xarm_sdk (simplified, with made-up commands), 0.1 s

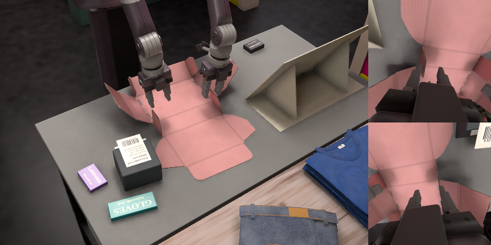R 517 -90 112, -2 9 -100, 2 -100 -9, 49. L 534 96 84, -2 -14 -99, 2 -99 14, 41. Base. Camera 1474 -463 1029, -64 31 -71, 45 90 -1
right.set_servo_cartesian([516.6, -89.6, 112.3, -174.7, 0.7, 1.2])
right.set_gripper_position(439)
left.set_servo_cartesian([534.4, 96.2, 83.9, 172.0, 1.2, 0.9])
left.set_gripper_position(374)
base.move(0.0, 0.0, 0.0)

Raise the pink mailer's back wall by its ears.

right.set_servo_cartesian([499.1, -110.1, 118.2, -179.1, 6.1, 1.0])
right.set_gripper_position(502)
left.set_servo_cartesian([535.6, 122.9, 95.3, 178.2, 3.1, 1.1])
left.set_gripper_position(447)
base.move(0.1, -0.2, 0.0)
